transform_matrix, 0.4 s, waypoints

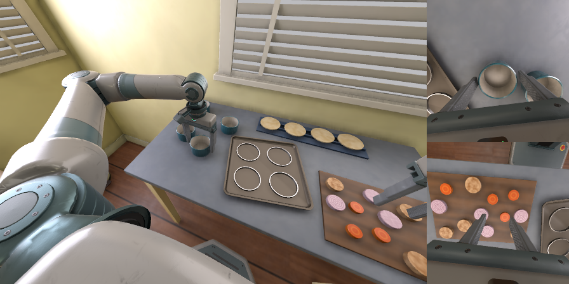R 460 -337 110, 0 0 -100, 0 100 0, 62. L 472 275 38, 0 0 -100, 0 100 0, 108. Base. Camera 126 36 503, 61 31 -73, 45 -89 0
right matrix: -1.000 -0.001 -0.001 0.460 -0.001 1.000 -0.002 -0.337 0.001 -0.002 -1.000 0.110; gripper: 0.062
left matrix: -1.000 0.000 0.000 0.472 0.000 1.000 0.001 0.275 0.000 0.001 -1.000 0.038; gripper: 0.108
base: 0.000 0.000 0.000

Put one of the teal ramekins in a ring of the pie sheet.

right matrix: -1.000 0.000 -0.001 0.461 0.000 1.000 0.000 -0.338 0.001 0.000 -1.000 0.109
left matrix: -1.000 0.000 0.002 0.472 0.000 1.000 0.001 0.274 -0.002 0.001 -1.000 0.038; gripper: 0.086
base: 0.000 0.001 0.001
